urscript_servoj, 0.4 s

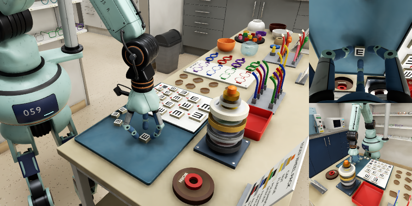R joints -28 37 104 -7 32 -50, 418 235 35, 0 0 -100, 11 99 0, 39, tips 0 -28 146, 24 14 147, -24 14 147. Torso joints 275. Base. Camera 905 -59 485, -70 48 -52, 57 82 -2
servoj([-0.4848, 0.6535, 1.8141, -0.1196, 0.5562, -0.8781])
rq_move(184)
set_thumb([0.000, -0.028, 0.146])
set_index([0.024, 0.014, 0.147])
set_middle([-0.024, 0.014, 0.147])
set_torso([0.275])
set_base([0.000, 0.000, 0.0000])

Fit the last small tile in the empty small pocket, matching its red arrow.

servoj([-0.4841, 0.6749, 1.8105, -0.1232, 0.5384, -0.8740])
rq_move(187)
set_thumb([0.000, -0.026, 0.146])
set_index([0.022, 0.013, 0.147])
set_middle([-0.022, 0.013, 0.147])
